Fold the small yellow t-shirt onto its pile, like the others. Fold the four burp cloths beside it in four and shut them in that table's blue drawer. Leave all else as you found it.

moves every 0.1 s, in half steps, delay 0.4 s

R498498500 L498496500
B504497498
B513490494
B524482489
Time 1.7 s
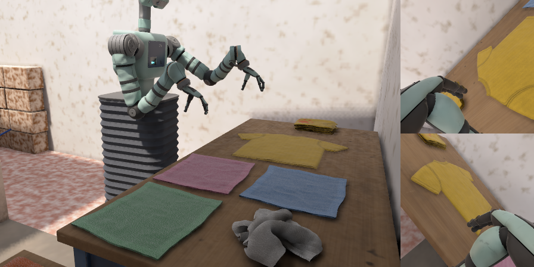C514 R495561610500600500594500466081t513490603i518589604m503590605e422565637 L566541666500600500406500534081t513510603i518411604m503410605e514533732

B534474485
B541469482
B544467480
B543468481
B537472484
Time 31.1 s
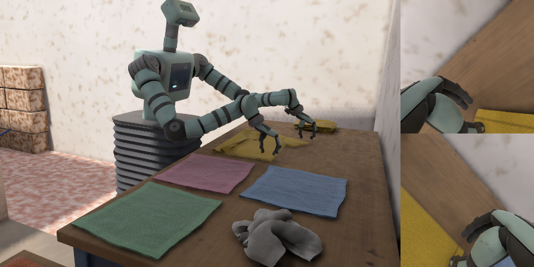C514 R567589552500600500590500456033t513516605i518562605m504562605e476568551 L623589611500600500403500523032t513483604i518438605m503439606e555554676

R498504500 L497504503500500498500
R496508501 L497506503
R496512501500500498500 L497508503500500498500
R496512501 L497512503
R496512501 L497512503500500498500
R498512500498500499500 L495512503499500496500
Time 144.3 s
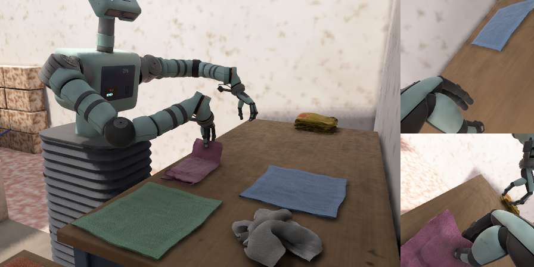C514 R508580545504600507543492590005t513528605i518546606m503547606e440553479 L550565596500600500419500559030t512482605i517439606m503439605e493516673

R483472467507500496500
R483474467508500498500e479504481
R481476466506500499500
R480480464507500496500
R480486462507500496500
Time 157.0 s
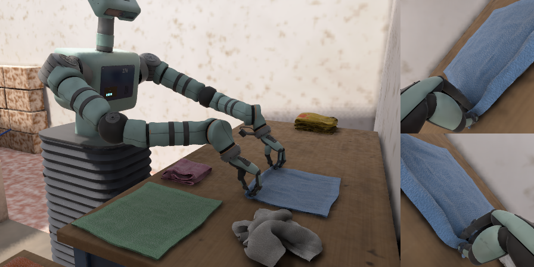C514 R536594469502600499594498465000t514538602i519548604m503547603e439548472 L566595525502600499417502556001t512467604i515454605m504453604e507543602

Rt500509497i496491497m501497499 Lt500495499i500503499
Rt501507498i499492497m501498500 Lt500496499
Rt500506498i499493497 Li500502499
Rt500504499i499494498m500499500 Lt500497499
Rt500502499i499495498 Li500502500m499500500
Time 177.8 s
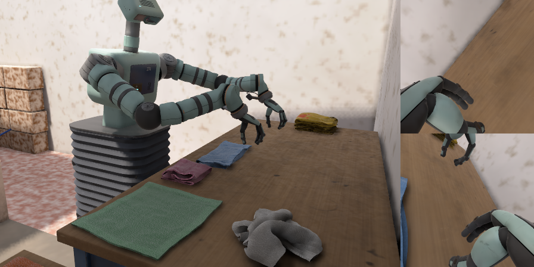C514 R547576542500600500598500522035t513516605i518563605m504563605e457546508 L579571588500600500415500553032t512483605i518439606m504438605e527535668

R488502557502472500500 L493486539500502500500
R487502555500472500500 L493488539
R487502555500472500500 L494488541500502500500
R489504554500472500500 L494486541
R489506552500472500500 L494488543500502500500
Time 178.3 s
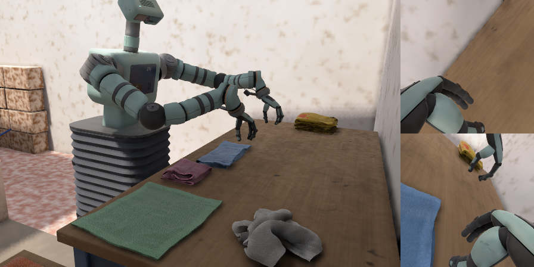C514 R544577558500600500588500548035t513516605i518563605m504563605e460547513 L578568599500600500416500554032t512483605i518439606m504438605e525533678

R489510552502472500500 L496486549
R491514554502472500500 L497486552500502500500
R492520551501474498500 L498488558
R492524550503474497500 L501488560500502502500
R492524543502476500500 L500488556
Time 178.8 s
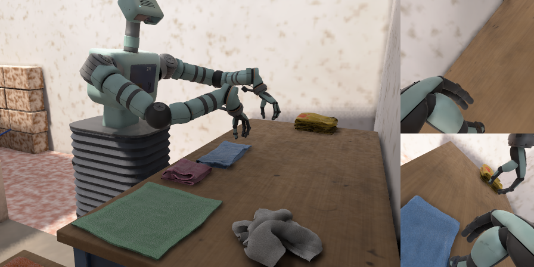C514 R541579574500600499571501570035t513516605i518563605m504563605e464548520 L577566610501600500417501556032t512483605i518439606m504438605e522531688

R493522537502480500500 L500490549502502500500
R495518528501486498500 L500490539
R495510522501490498500 L499492527500502500500
R497504511502494500500 L498494515
hold
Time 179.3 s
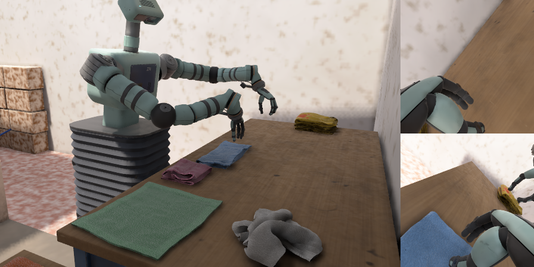C514 R540585588500600501551499586035t513516605i518563605m504563605e467550530 L578563626500600500418500557032t512483605i518439606m504438605e516526701

hold
R497496497
hold
hold
R498496499
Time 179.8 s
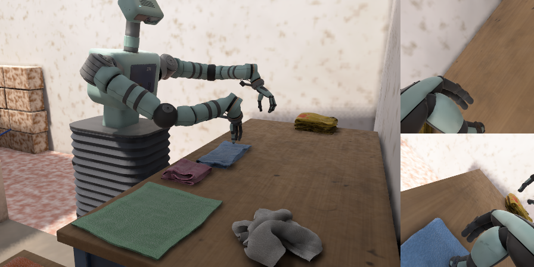C514 R539589593501600503543497590035t513516605i518563605m504563605e468551534 L578562633500600500419500558032t512483605i518439606m504438605e514523705

R497496497
hold
L498496499
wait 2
R500500498
R500504498
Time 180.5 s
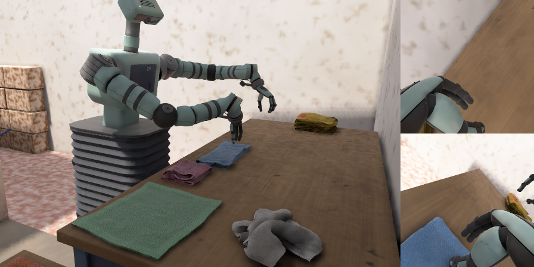C514 R539589593501600503543497590035t513516605i518563605m504563605e467551534 L578563633500600500419500558032t512483605i518439606m504438605e514523705

R500506500
R500508500
R502510500
R502510500
R502510500
R500510498
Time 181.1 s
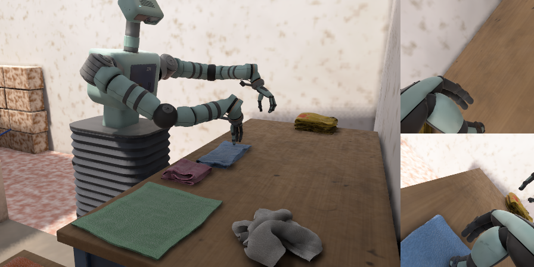C514 R540590593501600503543497590035t513516605i518563605m504563605e467551534 L578563633500600500419500558032t512483605i518439606m504438605e514523705

R500506498
R500506498
Rt499500500
hold
hold
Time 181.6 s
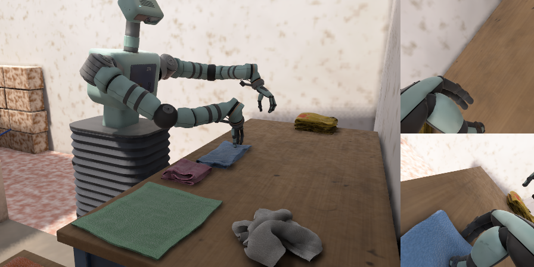C514 R541594593501600503543497590035t513516605i518563605m504563605e467552536 L578562633500600500419500558032t512483605i518439606m504438605e514523705

Rt499506500i500494500m500495500
Rt499511500i500489500m500489500
Rt499512500i500488500m500489500
Rt499501500i500494500m499494500
Rt501517495i499490497m500496498
Rt503532487i499481492m500491496
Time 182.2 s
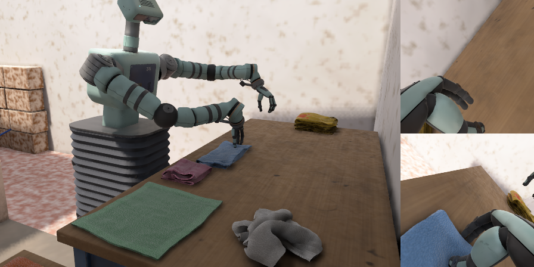C514 R541594592501600502544498590032t514516605i518560605m504561605e468552537 L578562633500600500419500558032t512483605i518439606m504438605e514523705

Rt505541479i498476487m501488494
Rt504531483i498481490
Rt504529483m500491496
Ri497480489m500490496
Ri498479489
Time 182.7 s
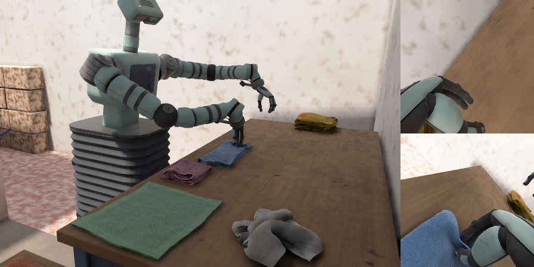C514 R541594592501600502544498590002t513532602i520546603m504549603e468552537 L578563633500600500419500558032t512483605i518439606m504438605e514523705

Rt505527484
Rt504524487i498481491m500491496
Rt503522489i499483492m500492497
Rt503519492i499485494m500493498
Rt503517493i499486494m500494498
Rt502514494i499488495
Rt501511496i498490496m500495498
Rt501507498i498493498m500496499
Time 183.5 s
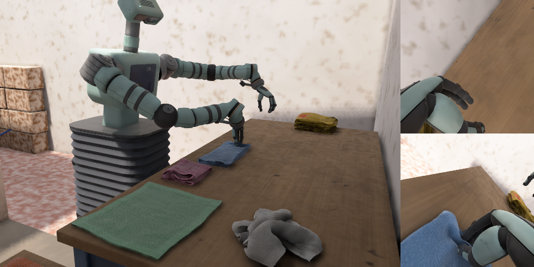C514 R541594593501600503543497590000t512534602i517546604m504548604e468552537 L578562633500600500419500558032t512483605i518439606m504438605e514523705

Rt501505499i500494498m500497499
Rt501504499m500498499
Rt501503500i499496499m500498500
Rt501502500i499497499m500499500
R497498497t500501500
R497494497i500497499
R495488497t501500500
R495480495t501500500
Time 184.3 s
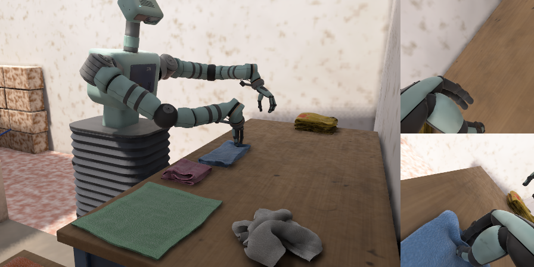C514 R541594593501600503543497590002t513532603i518547605m504548605e468552537 L578562633500600500419500558032t512483605i518439606m504438605e514523705

R494474493i500498500
R494472493
R494474493t500501500
R493476489502500500500
R491478490504500499500t500501500
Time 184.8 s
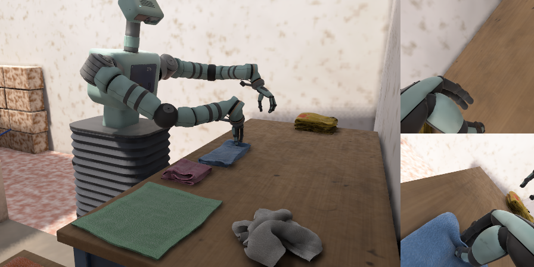C514 R541591592501600503543497590004t513530604i518547605m504547605e468551536 L578563633500600500419500558032t512483605i518439606m504438605e514523705

R491480490504500499500
R493482489
R494486491502500500500
R495490495
hold
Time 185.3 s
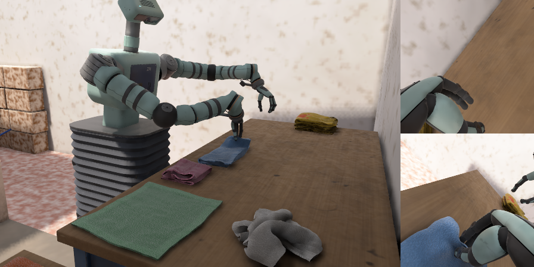C514 R540586590502600504543496590005t513530604i518547606m504547605e467550532 L578562633500600500419500558032t512483605i518439606m504438605e514523705

hold
R499502502
R499506504498500500500
R500510506496500501500
R502514508
R502516510498500500500
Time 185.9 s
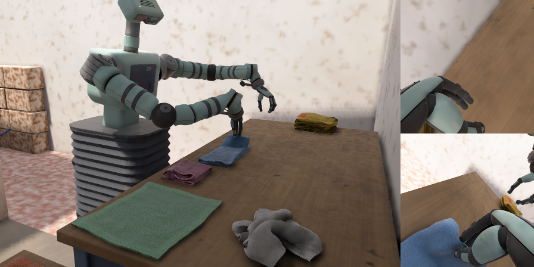C514 R539583588502600505543494590005t513530604i518547606m504547605e467550530 L578562633500600500419500558032t512483605i518439606m504438605e514523705

R502516510
R503514512498500499500
R503512512
R501508510500500500500
R500504506
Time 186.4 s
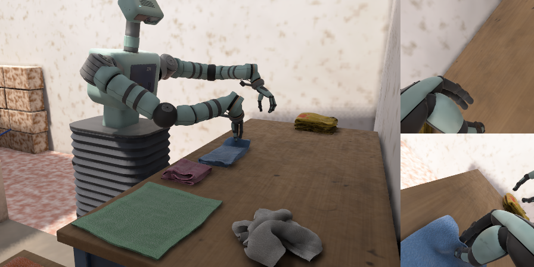C514 R540587590501600503543496590005t513530604i518547606m504547605e468550533 L578562633500600500419500558032t512483605i518439606m504438605e514523705

hold
hold
hold
Rt500499500i500501500m500502501
Rt500493500i500508500m500509501
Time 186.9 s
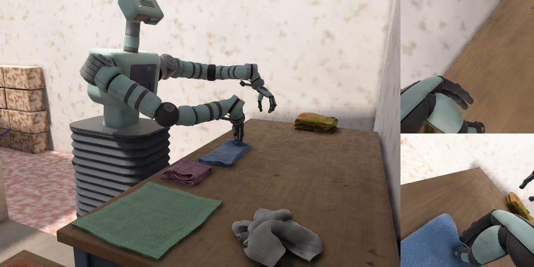C514 R542591593501600502543498590005t513530604i518547606m504547605e468550537 L578563633500600500419500558032t512483605i518439606m504438605e514523705

R498494500t500485500i500517500m500516500
Rt500484500i500519500m500517500
R496496499
hold
R498496499
R498494500
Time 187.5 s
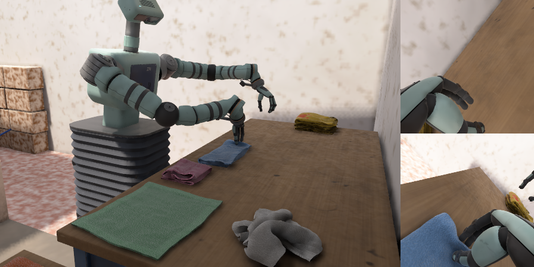C514 R542591593501600502543497590023t513521605i518557606m504557606e469550537 L578563633500600500419500558032t512483605i518439606m504438605e514523705

hold
hold
hold
hold
hold
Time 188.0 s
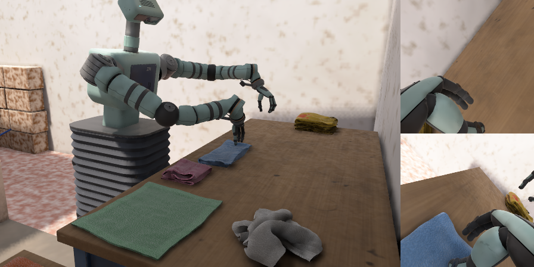C514 R542591594501600502543497590042t512512605i518567606m504566606e469550537 L578563633500600500419500558032t512483605i518439606m504438605e514523705

R495498497
R492500494498500500500
R490504492
R492508494498500500500
R495510497
R496510499
R498508499
R498506499i500500499
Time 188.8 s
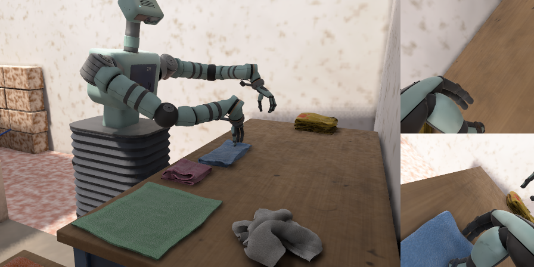C514 R541591593501600501543498590042t512512605i518567606m504566606e468551536 L578563633500600500419500558032t512483605i518439606m504438605e514523705

hold
Rt501500500m500501499
hold
Ri500499500
Rt501503500i500498500m500498500
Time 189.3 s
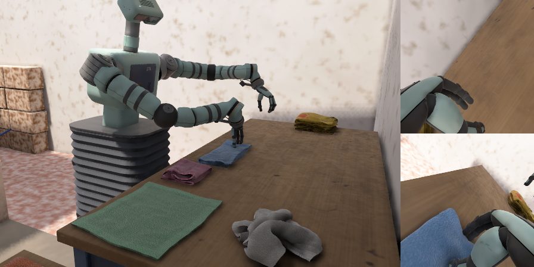C514 R541594592501600501543499590042t512512604i518567605m504566606e468552536 L578562633500600500419500558032t512483605i518439606m504438605e514523705

Rt501508500i500492500m500492500
Rt501512500i500488500m500489500
R498504499i500488500m500489500
Rt501499500i500489500m500489500
Rt501501500i500496501m500497501
Rt502517496i499492498m500497499
Rt504533488i499484492m500493496
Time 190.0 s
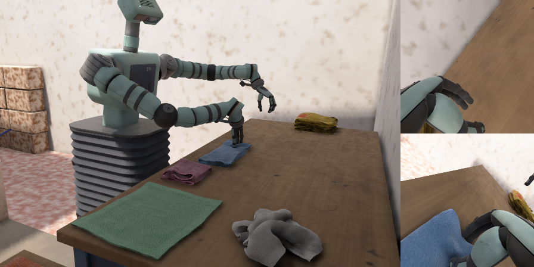C514 R541594592500600500543499590031t512516605i518559605m504559605e468551537 L578562633500600500419500558032t512483605i518439606m504438605e514523705

Rt505542480i499477488m500488494
Rt504533483
Rm500491496
Ri500480491m501491497
Rt504530483i500479490m501489496
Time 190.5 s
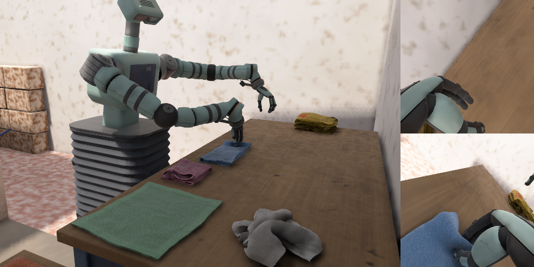C514 R541594592500600501543499590007t513530602i517548603m504550603e468552537 L578563633500600500419500558032t512483605i518439606m504438605e514523705

Rt505531483i500477489
Rt505532482i500477488m500488495
Ri499476488m500487495
hold
Rt504530484i499478489m502489495
Rt503528487i499480491m502490496
Rt502525489i499483492m502491496
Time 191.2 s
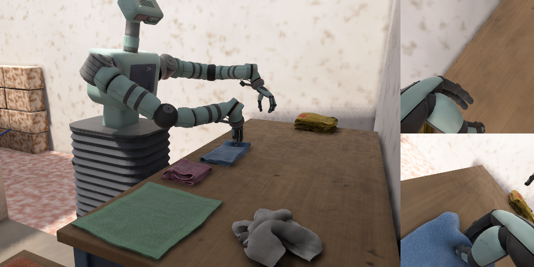C514 R541594592501600501543499590004t514531602i517548604m503548604e468552537 L578562633500600500419500558032t512483605i518439606m504438605e514523705

Rt502522491i499484493m500492497
Rt501519492i499486494
Rt501516494i500488495m501493497
Rt501514495i500489496m501494498
Rt501513496i501490497m501495498
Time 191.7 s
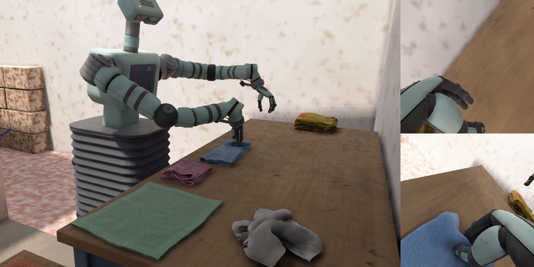C514 R541594592501600501543499590004t514530604i517547605m503547605e468552537 L578562633500600500419500558032t512483605i518439606m504438605e514523705

Rt500513496
R495502497t500512496i499491497
R495498497t500511497i499492497m500496498
R497492497t500510497i499493497
R497482495
R494476493t500509498i500493498m500496499
R492474494i500493498
R492474494502500500500
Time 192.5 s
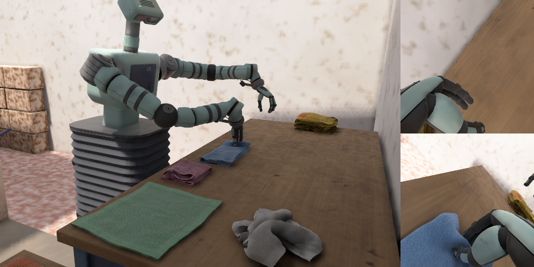C514 R541594592500600501543499590006t514529604i517547605m503547605e468552536 L578563633500600500419500558032t512483605i518439606m504438605e514523705

R493474489504500499500t500508498i500494498
R493476489t499507498i500495498
R493480489502500500500t499505499i500495499m501497499
R493482489504500499500i500496499
R494486491t499504499
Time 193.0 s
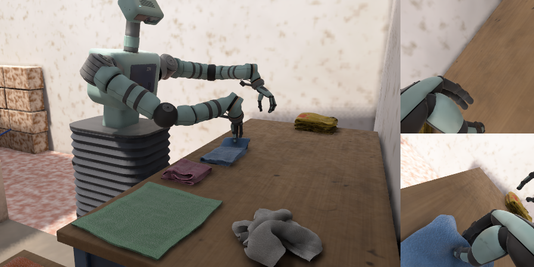C514 R540588591501600502544498590006t514529605i518547606m503547606e468550533 L578562633500600500419500558032t512483605i518439606m504438605e514523705

R494488493
hold
hold
R495490495501500498500i499497499
R491480488503500497500
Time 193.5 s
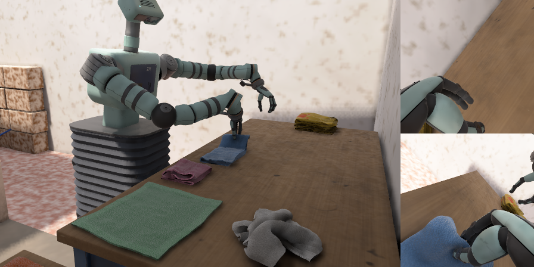C514 R539584588501600504543496590007t514527605i518547606m504547606e467550530 L578562633500600500419500558032t512483605i518439606m504438605e514523705

R489472480505500497500
R487466474506500499500t499504499
R484466471506500499500
R484468469507500496500
R484470469507500496500
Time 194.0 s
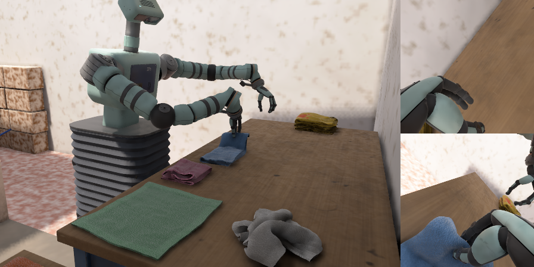C514 R538581587503600506543494590007t513527605i518547606m504547606e466550527 L578563633500600500419500558032t512483605i518439606m504438605e514523705

R483470467507498496500
R483474465508498498500
R482480463510500498500
R482484461509500496500
R480488462509500496500
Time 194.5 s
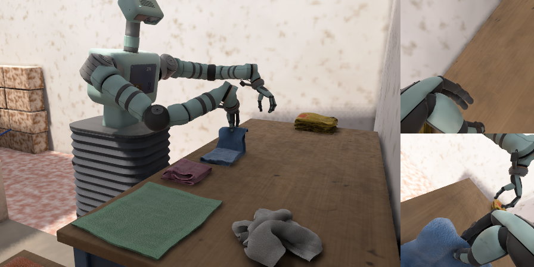C514 R535573579506599511543487589007t513527605i518547606m504547606e462550519 L578562633500600500419500558032t512483605i518439606m504438605e514523705

R479494460509500496500
R479500460509500496500
R480506462509500496500
R482512461509500496500
R482518463509500496500
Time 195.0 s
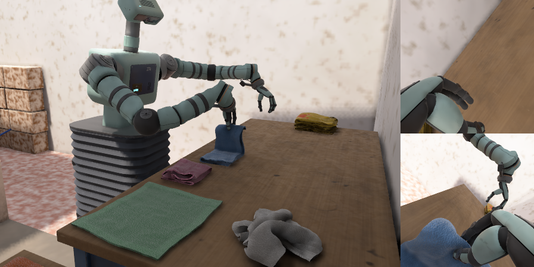C514 R530568568510597520542477588007t513527605i518547606m504547606e455552511 L578562633500600500419500558032t512483605i518439606m504438605e514523705

R483522467508500498500
R484526469508500498500
R484528469505500497500
R485530473505500497500
R487530474505500497500
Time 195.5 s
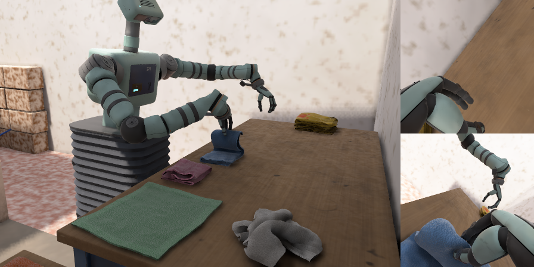C514 R525572558514595529541468585007t513527605i518547606m504547606e446557506 L578562633500600500419500558032t512483605i518439606m504438605e514523705

R487532474505500497500
R488532476506500499500e482522511
R489528480504500499500
R490524484503500497500
R493520487
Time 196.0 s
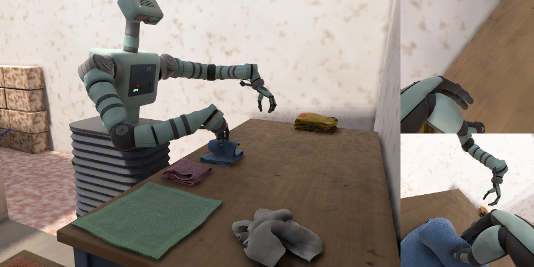C514 R522581551517592534540462583007t513527605i518547606m504547606e438563505 L578562633500600500419500558032t512483605i518439606m504438605e514523705

R494514491502500500500
R495506495
hold
hold
hold
